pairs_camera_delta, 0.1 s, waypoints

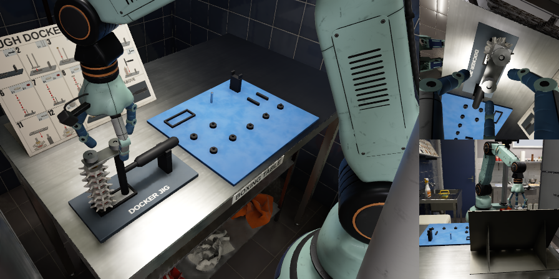R -191 3 634, -4 76 65, -56 -56 61, 73, tips 0 -45 146, 39 21 146, -38 23 147. Base. Camera 598, 4 -76 -65

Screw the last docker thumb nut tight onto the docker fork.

position x=+1 y=-10 z=-10 rotation rx=+0.0 ry=-0.1 rz=-0.1 grip=+1 thumb thumb_x=+0 thumb_y=+0 thumb_z=+0 index index_x=+1 index_y=+1 index_z=+0 middle middle_x=-1 middle_y=+0 middle_z=+0 | base forward=+0 left=+0 turn_left=+0.0
